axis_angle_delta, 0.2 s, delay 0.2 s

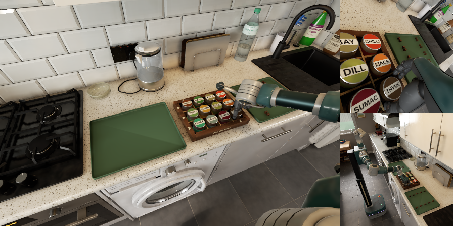R 474 -490 969, -2 -2 -100, 60 -80 0, 62, tips 15 8 124, 24 85 126, 6 85 126, -10 40 62, -21 40 56. Base. Head -20 49. Camera 126 -33 1508, 62 -22 -75, -34 -94 0

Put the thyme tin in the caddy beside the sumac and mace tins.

position: -1.5 0.0 6.2; gripper: 7.6; thumb: 0.0 -0.8 0.0; index: 0.0 0.9 0.0; middle: 0.0 0.9 0.0; ring: 0.0 0.0 0.3; little: 0.0 0.0 0.2
base: 0.0 0.0 0.0
